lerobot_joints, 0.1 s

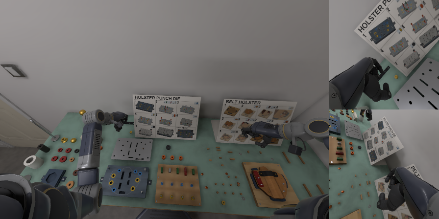R joints 93 79 -98 91 109 -58 -56, 415 -393 231, 0 0 -100, 70 71 0, 20, tips 17 22 107, 17 71 108, 6 43 74, -9 40 66, -21 39 59. L joints 40 22 -27 87 27 -74 -28, 529 281 137, -1 0 -100, -96 29 1, 20, tips 17 -23 107, 17 -71 108, 7 -44 75, -10 -40 66, -21 -39 59. Torso joints 729. Base. Head 3 48. Camera 112 3 769, 67 4 -74, 5 -100 0
{"right_j1.pos": 93.0, "right_j2.pos": 78.9, "right_j3.pos": -98.1, "right_j4.pos": 91.4, "right_j5.pos": 108.9, "right_j6.pos": -58.0, "right_j7.pos": -56.2, "right_grip.pos": 21, "right_thumb_x.pos": 16.7, "right_thumb_y.pos": 22.1, "right_thumb_z.pos": 106.7, "right_index_x.pos": 16.8, "right_index_y.pos": 71.1, "right_index_z.pos": 107.7, "right_middle_x.pos": 6.3, "right_middle_y.pos": 43.5, "right_middle_z.pos": 74.1, "right_ring_x.pos": -9.5, "right_ring_y.pos": 40.4, "right_ring_z.pos": 66.3, "right_little_x.pos": -21.0, "right_little_y.pos": 39.5, "right_little_z.pos": 59.2, "left_j1.pos": 39.7, "left_j2.pos": 21.5, "left_j3.pos": -27.2, "left_j4.pos": 87.0, "left_j5.pos": 27.2, "left_j6.pos": -73.5, "left_j7.pos": -28.0, "left_grip.pos": 21, "left_thumb_x.pos": 16.8, "left_thumb_y.pos": -22.8, "left_thumb_z.pos": 106.7, "left_index_x.pos": 16.8, "left_index_y.pos": -71.4, "left_index_z.pos": 108.1, "left_middle_x.pos": 6.6, "left_middle_y.pos": -43.8, "left_middle_z.pos": 74.5, "left_ring_x.pos": -9.5, "left_ring_y.pos": -40.2, "left_ring_z.pos": 65.5, "left_little_x.pos": -21.5, "left_little_y.pos": -39.4, "left_little_z.pos": 59.4, "t1.pos": 729.1, "forward.pos": 0.0, "left.pos": 0.0, "turn_left.pos": 0.0, "pan.pos": 3.0, "tilt.pos": 48.0}

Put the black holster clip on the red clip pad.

{"right_j1.pos": 93.1, "right_j2.pos": 78.9, "right_j3.pos": -98.1, "right_j4.pos": 91.4, "right_j5.pos": 108.9, "right_j6.pos": -58.1, "right_j7.pos": -56.2, "right_grip.pos": 21, "right_thumb_x.pos": 16.6, "right_thumb_y.pos": 22.3, "right_thumb_z.pos": 106.7, "right_index_x.pos": 16.8, "right_index_y.pos": 71.1, "right_index_z.pos": 107.8, "right_middle_x.pos": 6.3, "right_middle_y.pos": 43.9, "right_middle_z.pos": 74.0, "right_ring_x.pos": -9.5, "right_ring_y.pos": 40.5, "right_ring_z.pos": 66.5, "right_little_x.pos": -20.8, "right_little_y.pos": 39.4, "right_little_z.pos": 59.2, "left_j1.pos": 35.3, "left_j2.pos": 26.1, "left_j3.pos": -26.7, "left_j4.pos": 76.0, "left_j5.pos": 24.8, "left_j6.pos": -64.6, "left_j7.pos": -22.0, "left_grip.pos": 21, "left_thumb_x.pos": 16.8, "left_thumb_y.pos": -22.9, "left_thumb_z.pos": 106.8, "left_index_x.pos": 16.8, "left_index_y.pos": -71.4, "left_index_z.pos": 108.1, "left_middle_x.pos": 6.6, "left_middle_y.pos": -43.9, "left_middle_z.pos": 74.6, "left_ring_x.pos": -9.5, "left_ring_y.pos": -40.2, "left_ring_z.pos": 65.6, "left_little_x.pos": -20.9, "left_little_y.pos": -39.5, "left_little_z.pos": 58.9, "t1.pos": 729.1, "forward.pos": 0.0, "left.pos": 0.0, "turn_left.pos": 0.0, "pan.pos": 3.1, "tilt.pos": 48.0}
